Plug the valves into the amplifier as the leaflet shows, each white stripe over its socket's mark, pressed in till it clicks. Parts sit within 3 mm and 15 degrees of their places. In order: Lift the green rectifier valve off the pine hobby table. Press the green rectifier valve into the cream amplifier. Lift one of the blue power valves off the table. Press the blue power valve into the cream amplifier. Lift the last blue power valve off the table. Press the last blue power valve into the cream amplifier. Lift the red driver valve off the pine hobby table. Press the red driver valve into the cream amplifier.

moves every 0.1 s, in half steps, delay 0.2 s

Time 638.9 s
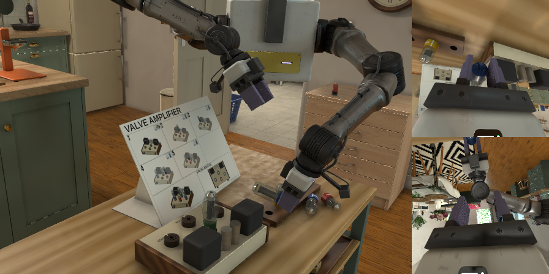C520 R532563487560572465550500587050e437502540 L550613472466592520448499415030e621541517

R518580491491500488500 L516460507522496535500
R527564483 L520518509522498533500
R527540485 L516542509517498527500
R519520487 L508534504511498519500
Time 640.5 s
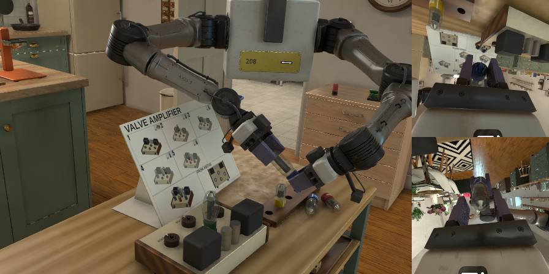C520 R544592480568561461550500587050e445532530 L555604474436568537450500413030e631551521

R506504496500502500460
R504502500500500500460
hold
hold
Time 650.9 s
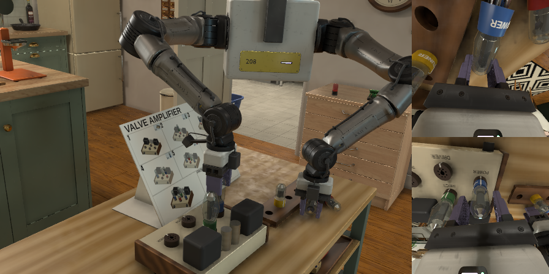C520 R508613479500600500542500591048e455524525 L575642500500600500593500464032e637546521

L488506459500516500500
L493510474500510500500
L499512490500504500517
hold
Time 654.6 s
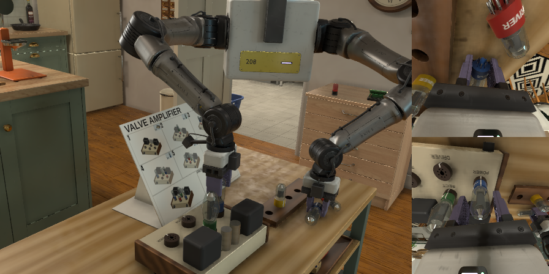C520 R508613479500600500542500591048e455524525 L583644508500600500587499451030e645548524

R500470500 L500474500
R500442500500498500500 L496450500502502502500
R500418500500494498500 L492436498504506504500
R502400500500482492500e475450519 L478432495507516512500
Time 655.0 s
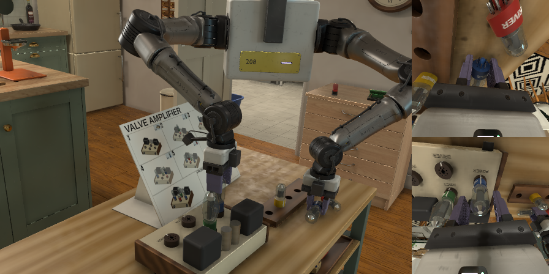C520 R508609479500600500542500591048e453521526 L582640508500600500587500451030e647545524

R500392502499470488500e469448526 L466436496511526517500
R502388504497456484500e463456530 L454442494515534523500
R502388504495446480500e460470532 L448446495516538529500
R502390504491444476500e462476532 L444450493514540531500
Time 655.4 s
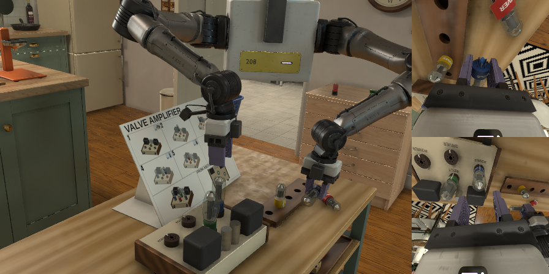C520 R508587479507600500527498596048e447511531 L577626507491599507579511439030e649539524

R502390506489444477500e464480532 L442454493512540533500
R502390508487442479500e469484528 L438456493510538534500
R503390510485442479500e473486525 L437456491508538536500
R499390516483444477500e471484529 L439458491506536538500
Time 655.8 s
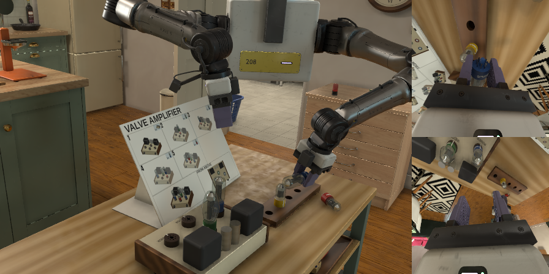C520 R509563481523597499485505599048e439506538 L565616505472594522553534422030e647541524

R493398526481444477500e466490534 L439458491506536538500
R485434553479446477500e450508545 L438458493504534540500
R480480571477448477500e437526557 L435458491502532542500
R485540563479456481500 L438458493500530542500
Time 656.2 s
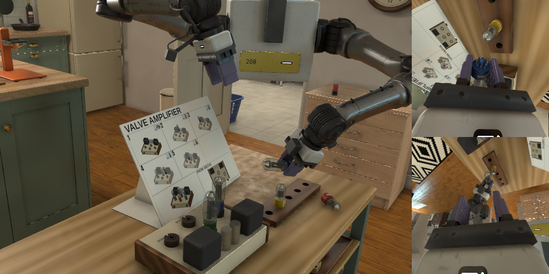C520 R508541485540592500448523582048e430505545 L552606503456582536519547414030e641547523

R496584540481466485500 L438456493498530544500
R515596519487478489500 L439456489496528544500
R528586507494488494500 L439456489496524546500
R528562503e511518483 L439456491494522546500e452526500
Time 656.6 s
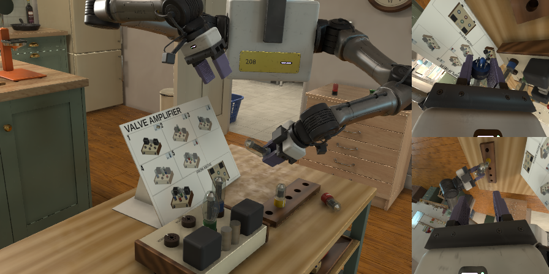C520 R506551497551586500431542559048e422515552 L538597501441566547483547413030e632555522

R520538501 L443458491494518542500
R510516499 L454466492496514532500
L466478494497508520500
L484488497499504510500
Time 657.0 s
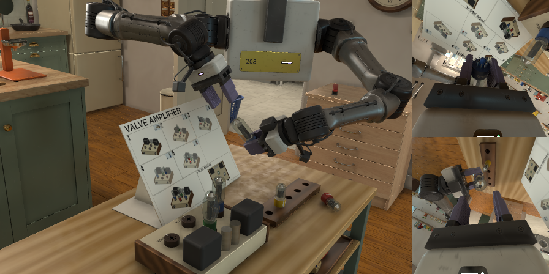C520 R511562497553585500430544556048e424518549 L526588499431547555457534416030e622560522

L496496498
hold
hold
R504508500
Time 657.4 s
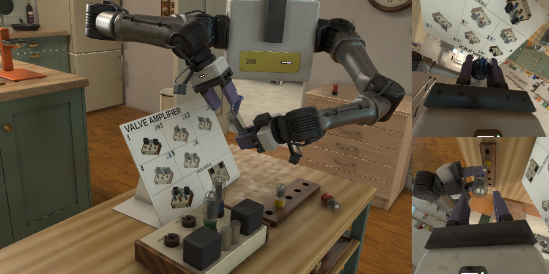C520 R511562497553585500430543556048e424518549 L523585499430543556452530417030e620561522

R510518499
R520534499502498500500
R526544497
R526542497
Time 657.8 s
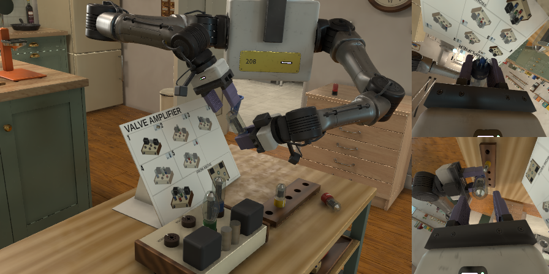C520 R512565497553585500430543556048e425520547 L522586499430543556452530417030e620561522

R520532499
R512520499
R506512500500500500460
R504508500500500500460
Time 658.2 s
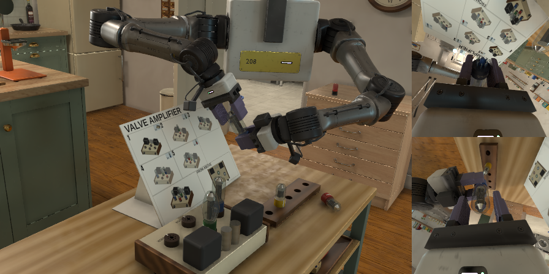C520 R517573497553585501429543556048e428523544 L523586499430543556452530417030e620561522

R502504500500500500460e500494500
R502502500
R500500500500500500461
hold
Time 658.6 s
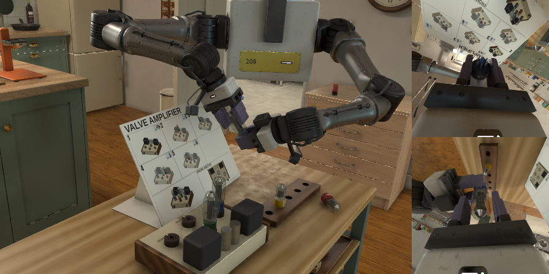C520 R518574497553585501429543556034e428523543 L523586499430543556452530417030e620561522

hold
hold
hold
L500500500500500500517
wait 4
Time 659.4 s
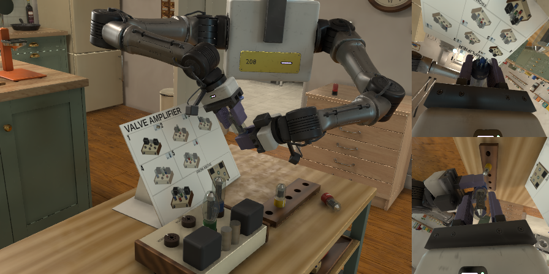C520 R518574497553585501429543556033e428523543 L523586499430543556452530417030e620561522

hold
hold
hold
L504496496
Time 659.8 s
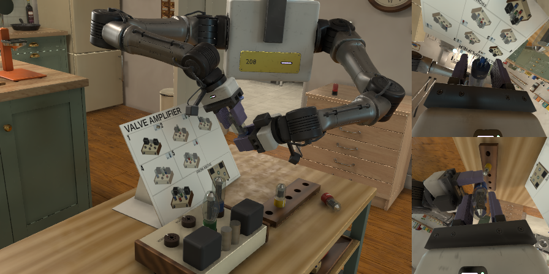C520 R518574497553585501429543556033e428523543 L522586499430543556452530417047e620561522

L513492489
R498494500 L527484479500498498500
R492484498 L541478470500498496500
R477480487502504502500 L550480469503494488500e532470494
R462486466504508504500 L557490479511488475500e542464496
